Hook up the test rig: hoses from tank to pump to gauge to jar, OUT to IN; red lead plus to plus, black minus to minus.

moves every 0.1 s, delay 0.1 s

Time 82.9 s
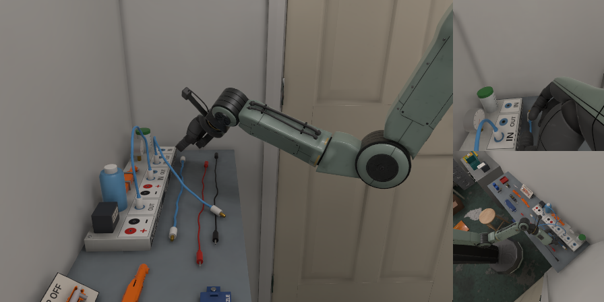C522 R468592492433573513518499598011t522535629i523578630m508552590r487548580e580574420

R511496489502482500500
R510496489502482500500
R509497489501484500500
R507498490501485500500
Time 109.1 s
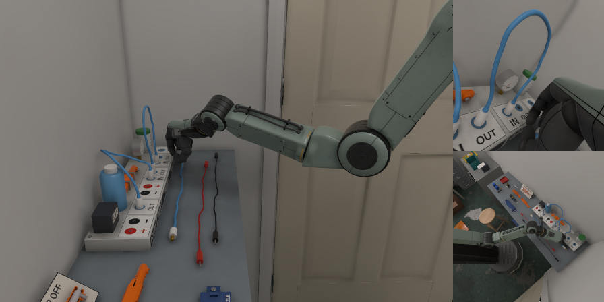C522 R460605500475594521455470584000t522545629i525567630m508552590r487548580e569568427

R500502506492508503500
R500503506492509503500
R500503506492509503500
R500502506493508503500
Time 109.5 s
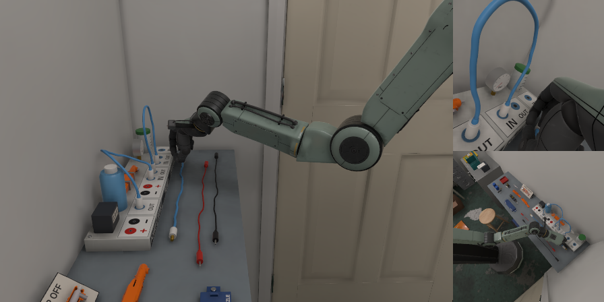C522 R460606502472595512468479592000t522545629i525567630m508552590r487548580e566566430

R501503507493508503500
R501503506492509504500
R500503506492509504500
R500503506492508503500
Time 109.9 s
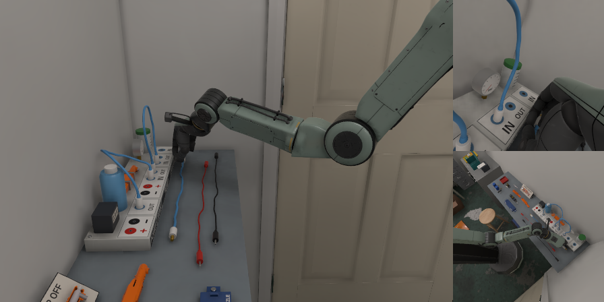C522 R460607504467594505481489598000t522545629i525567630m508552590r487548580e563564432

R500503506493508503500
R501502505494507502500
R501501504495506502500
R500501502
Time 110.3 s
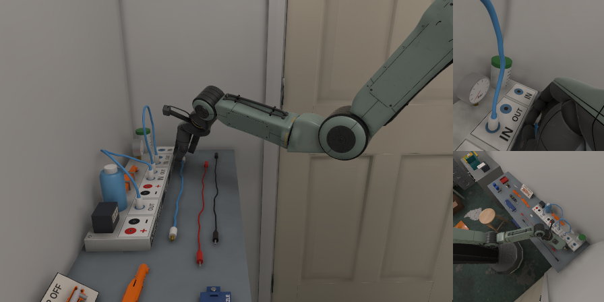C522 R460608507464593499493498600000t522545629i525567630m508552590r487548580e561563435

hold
R500500500500500500500
hold
R500500501
R500501506500503503500
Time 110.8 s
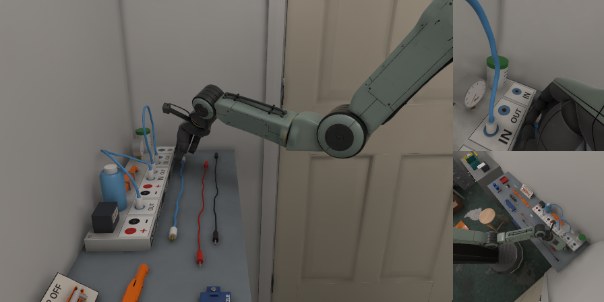C522 R460609507463593498495500600000t522545629i525567630m508552590r487548580e561562435

R501502512500507506500
R501503517501510508500
R501504520501512510500
R501504521501513511500
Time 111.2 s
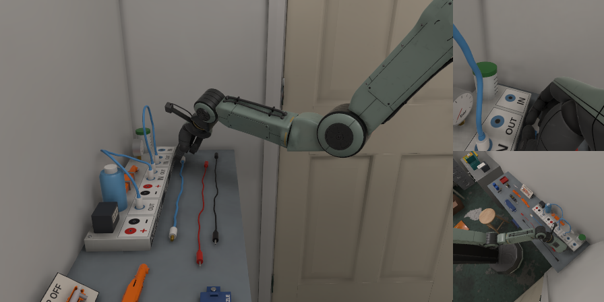C522 R460610514452588505509499600000t522545629i525567630m508552590r487548580e562562436

R501506520501512510500
R500510514501508507500
R500514507500505504500
R500515502
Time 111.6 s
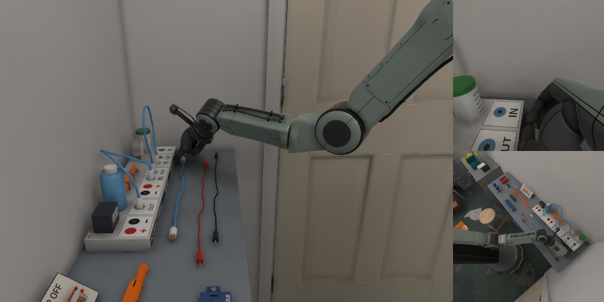C522 R459614521444582512522501598000t522545629i525567630m508552590r487548580e561561438

R500512500
R501507500
R502503500t499500500
R508503498i499501501
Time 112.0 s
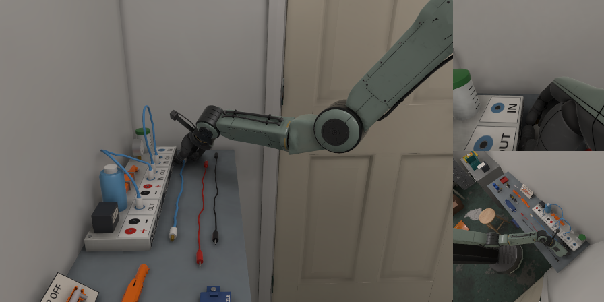C522 R459616521444582513522500597000t523545629i525567630m508552589r486548580e560561438

R515503496
R519503496
R519503496
R519503496m499500501r500501500
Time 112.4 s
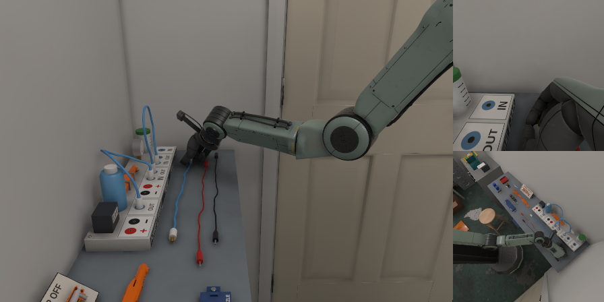C522 R466617520444582513522500597000t523545629i524568631m508552589r486548580e567565435

R517503496
R511503497
R505502498t498499500i499502500
R501497499t498494500i499506499
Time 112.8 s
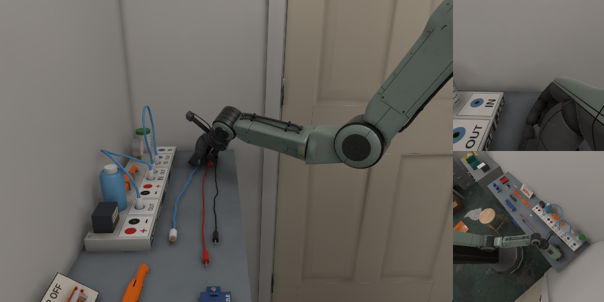C522 R471616519444582513522500597000t523545629i524568631m507552590r486549580e571568433

R499492500t498489500i498511499
R498487500t499488500i498511499
R498486500501499499500t501494500i499505500r500499500
R499488500502498498500m501500499
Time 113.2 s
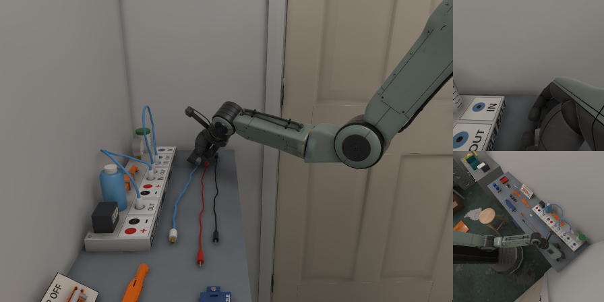C522 R470612519444582513522500598013t521534629i523579630m507552590r486549580e571568433

R499491500502496496500t501501500
R500492500503494494500
R501492501504493493500
R501493500505491491500
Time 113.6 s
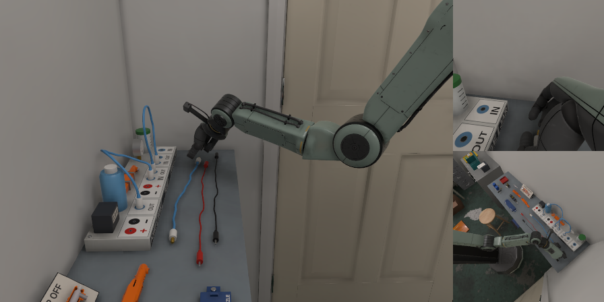C522 R471608519451586512514494599012t522534629i523579630m508552589r486548580e570567433

R501492499505490490500
R501495499504494494500
hold
hold
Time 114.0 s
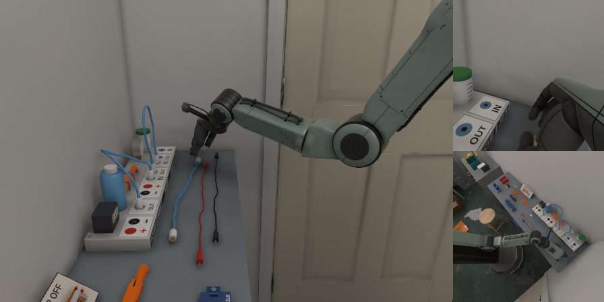C522 R471606518458590513504487599012t522534629i523579630m508552589r486548580e570567433

hold
R500497500502495495500
R501495500505490490500
R502494500506489489500
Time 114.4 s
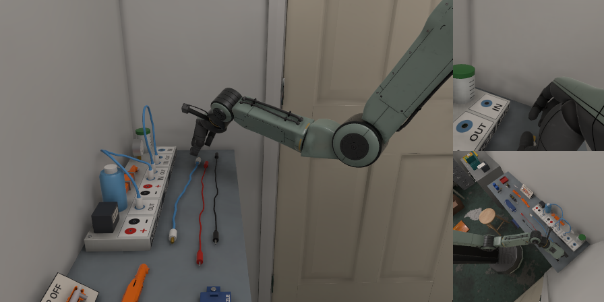C522 R472605518463592513495484599012t522534629i523579630m508552589r486548580e570567434

R502495499506491490500
R501495499505491491500
R500496499505491491500
R501497499505491491500
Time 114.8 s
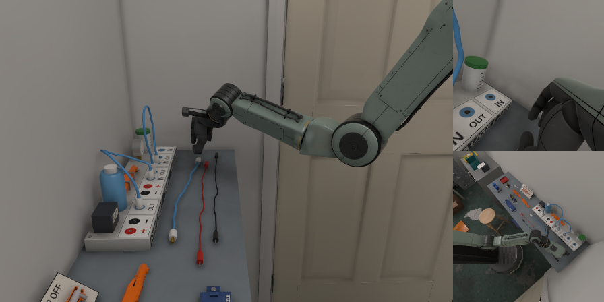C522 R473604518475595517478478595012t522534629i523579630m508552589r486548580e569567434

R501498499505491491500
R501498499505491492500
R500498499505491492500
R500499499505491491500
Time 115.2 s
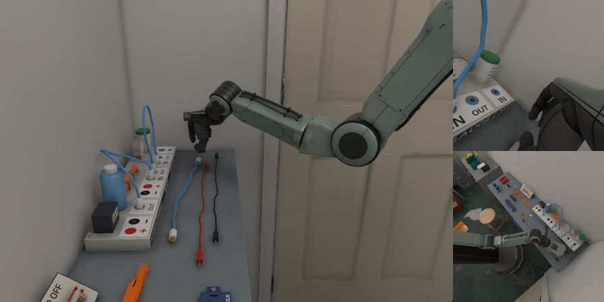C522 R474603518486597522462475589012t522534629i523579630m508552589r486548580e569567434

R500499499505491491500
R500500499505491491500
R500500498505491491500
R500501498505492491500
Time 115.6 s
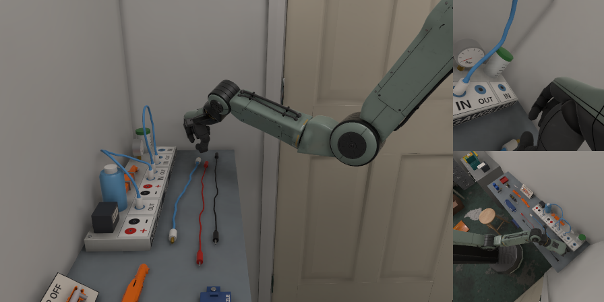C522 R474603518496596528446474580012t522534629i523579630m508552589r486548580e568566434

R500502499505492491500
R500502499505491491500
R500502499505491491500
R500503498505491491500
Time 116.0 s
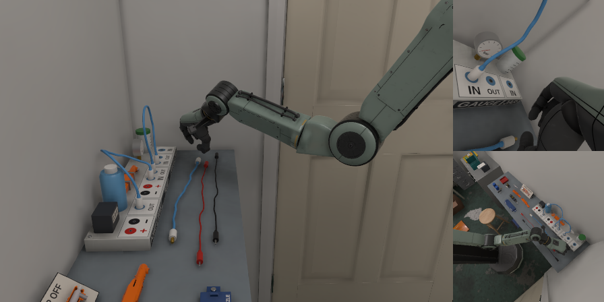C522 R474603518505593536433477570012t522534629i523579630m508552589r486548580e568566433

R500504498505491491500
R499505498505491491500
R499504498505491491500
R499504498505491491500
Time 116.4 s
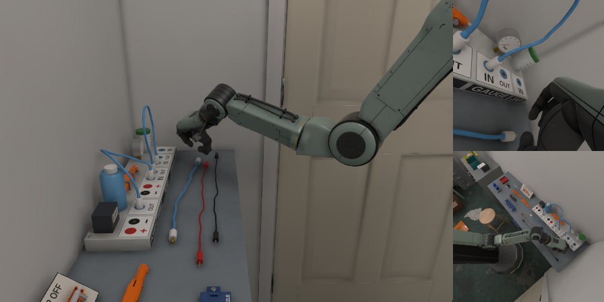C522 R475605517513589544421482558012t522534629i523579630m508552589r486548580e567566433

R500504498505491492500
R500504499505491492500
R500505499505491491500
R499504498505491491500
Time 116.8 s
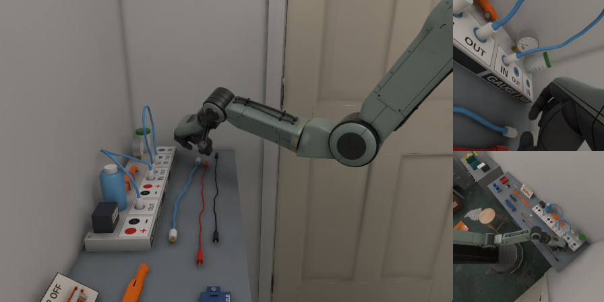C522 R475606517518583553412490545012t522534629i523579630m508552589r486548580e567566432

R499504498505492491500
R500504499504493493500
R500503499503494495500
R501502499501497497500
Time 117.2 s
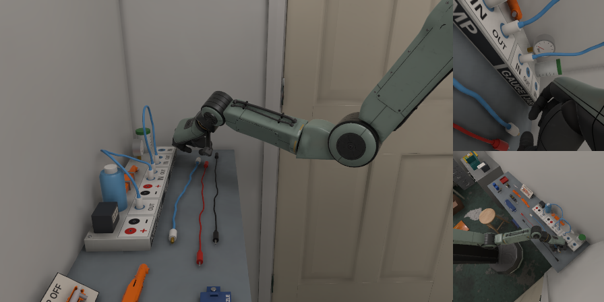C522 R475608517520577560406497535012t522534629i523579630m508552589r486548580e567566432

hold
R500500500500500500500
hold
R500500501500499500500
R500503502500494501500
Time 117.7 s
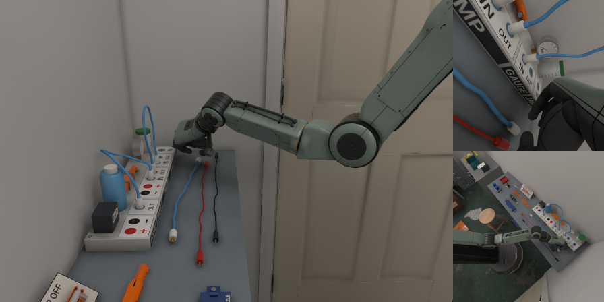C522 R475608517520577561406498534012t522534629i523579630m508552589r486548580e567566432

R501506504500488501500
R502507506500485501500
R502506506500485502500
R502507506501485502500
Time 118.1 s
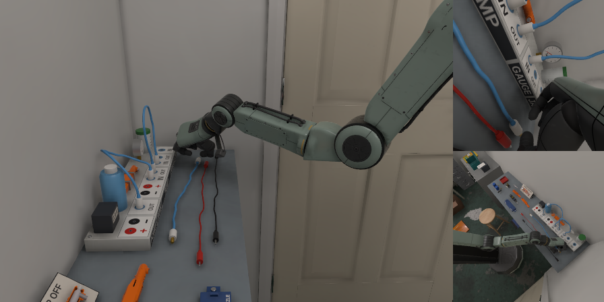C522 R475611519506577564401497514012t522535629i523579630m508552589r486548580e572568433

R501507506501486502500
R501509504500491501500
R501510501
R500507496
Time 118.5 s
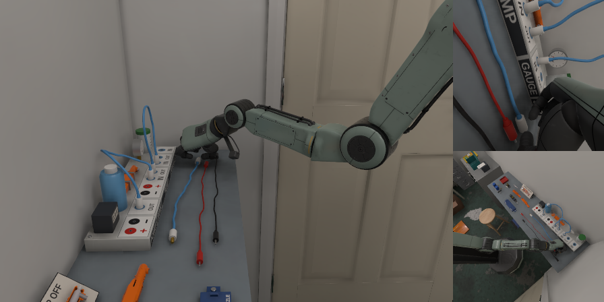C522 R474614520496576564400495500012t522535629i523579630m508552589r486548580e575569434

R499504493
R499502492
R500501493
R500502496
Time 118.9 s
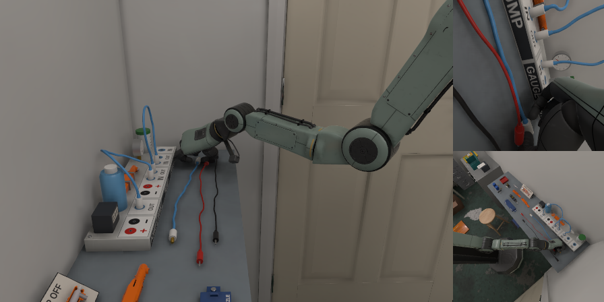C522 R474616517496576564400495500012t522535629i523579630m508552589r486548580e576570433

R499503499t501500500
hold
hold
Rt501501500i500499500
R500502500t501504500i500495500
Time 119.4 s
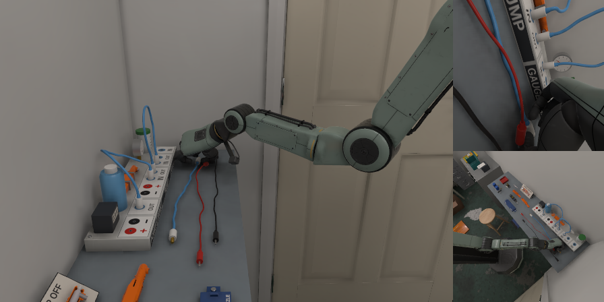C522 R474616517496576564400495500012t521534628i523579630m508552589r486548580e575570433

hold
Ri500495500
Ri501495500
Rt501502500i501495500
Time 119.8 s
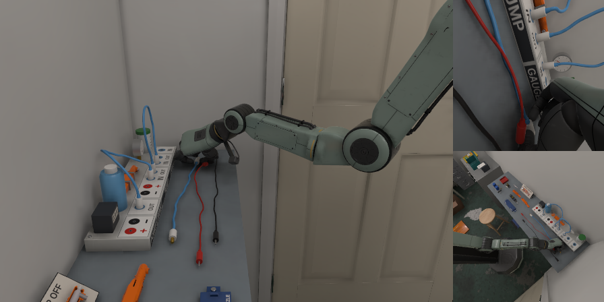C522 R474616517496576564400495500006t522538628i524574630m508552589r486548580e575570433

Ri501495500
Rt500502500i500495500
Rt501502499i501496498
Rt501511495i502489494m500500497r500501497
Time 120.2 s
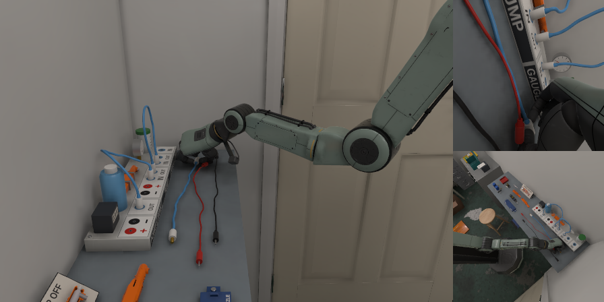C522 R474616517496576564400495500003t522539629i524571631m508552589r486548580e575570433

Rt503519490i504482489m500500496r500500496
Rt503521488i504481488m500500496
Rt504522488i505479488m500500496r500500497
Rm500500496r500500497
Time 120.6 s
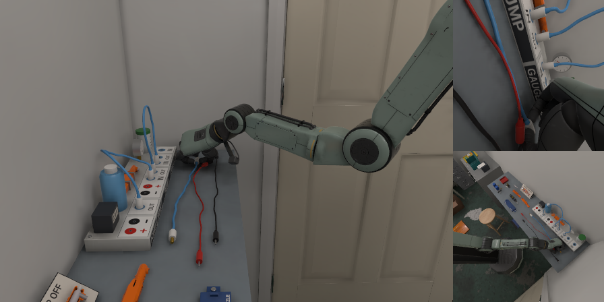C522 R474616517496576564400495500002t521540628i524570630m508552585r486548576e575570433

Rt504522488m500500496r500500497
Rm500500496r500501497
Rt504523487m500500496r500501497
R501501501500500500500
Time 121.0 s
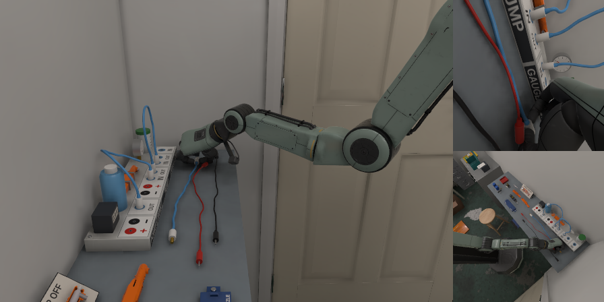C522 R474616517496576564400495500002t521540629i524570630m508553580r486549572e575570433

R503490500m500501497r500501497
R505476499499501502500
R509468498496503508500t504521488i504481488m500501498r500501498
R514468496492504513500t503519490i503483490r500501498
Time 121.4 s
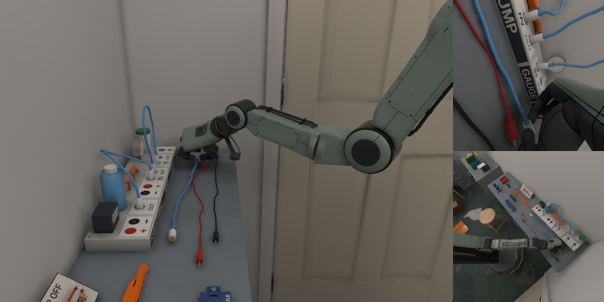C522 R475609517494577563400492501002t521540629i524569631m508554576r486550569e578571431

R518470496491505515500t504521488i504481488r500502499
R521471496492506516500t504523487i503479487r500501499
R522472497492507516500i501479486
R523472496492507515500t505522487
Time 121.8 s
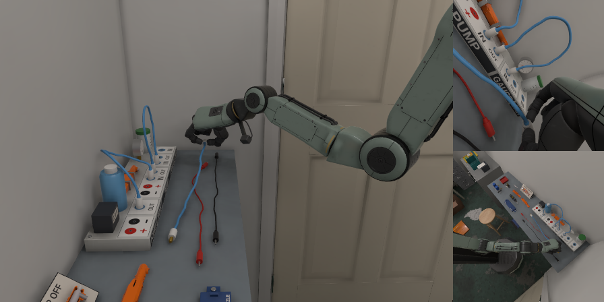C522 R483596514480582554405470511002t520541629i525570632m508554575r486552567e588575427

R524471496492507515500
R525472497492508515500
R526472497492509515500
R527471497492509515500
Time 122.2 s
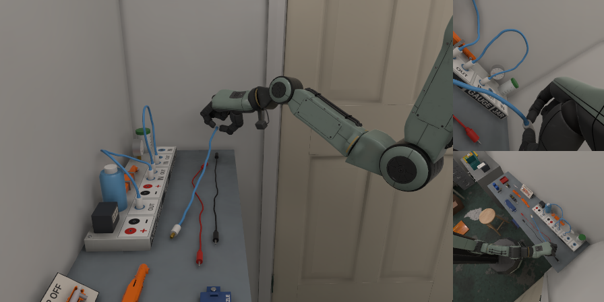C522 R493583512467582547417451527002t520541629i525570632m508554575r486552567e597577421

R527470498492509514500
R526469499491509513500
R526468500491510513500
R527467500491510513500
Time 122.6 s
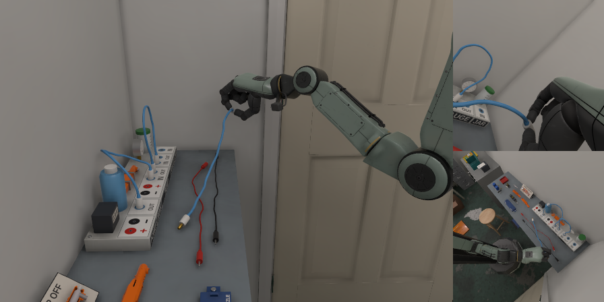C522 R505569511455579542434439545002t520541629i525570632m508554575r486552567e603578416

R525464502491510512500
R519465505491511512500
R498475511490511511500
R477490516489511510500
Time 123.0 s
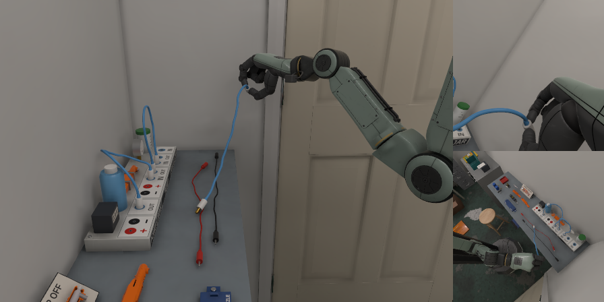C522 R514554512447575539455436562002t520541629i525570632m508554575r486552567e602578417

R463506516489511510500
R458518513489511510500
R457525511488510509500t507522487
R457527509487510509500
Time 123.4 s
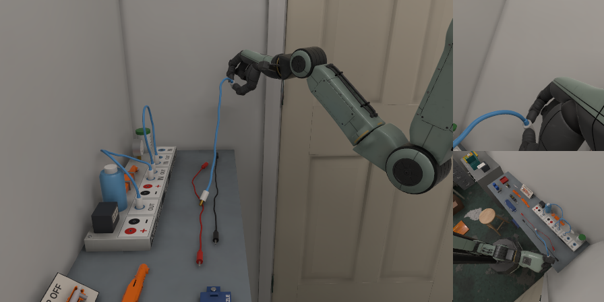C522 R497558518441573534476443579002t520541629i525570632m508554575r486552567e593576424

R457530509486509509500
R456531509486508508500
R456533508485507507500
R457534507484506507500
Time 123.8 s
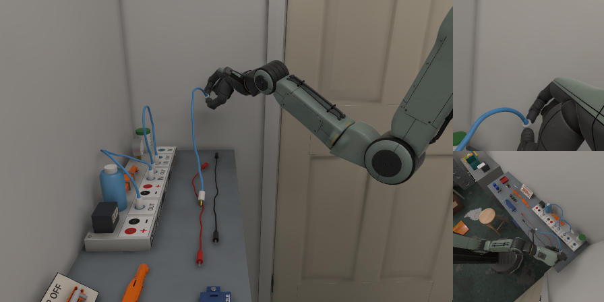C522 R478570522435572527494460592002t523540629i525569631m508554575r486552567e581572430

R459535507483504507500
R459535507483502507500
R461535507484501507500
R464534506485500507500
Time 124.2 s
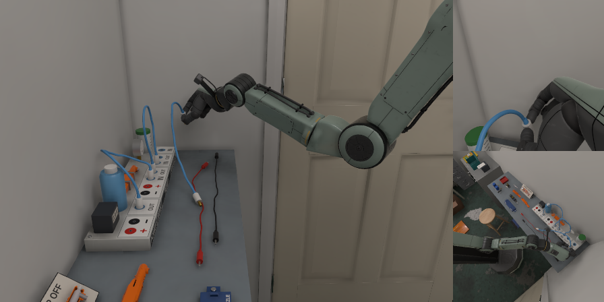C522 R460585525429569512502484599002t523540629i525569631m508554575r486552567e569566438

R470530504487499507500
R475526503489499505500
R481523502494499503500
R486518501498499501500
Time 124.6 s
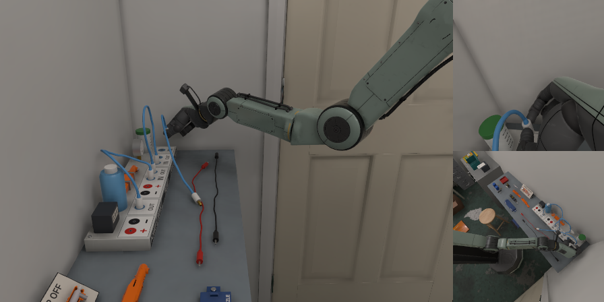C522 R447598527422563500502503600002t523540629i525569631m508554575r486552567e561559444

R492512499
hold
Rt503522487i503481487
Rt503518490i502484490m500501499r500501499
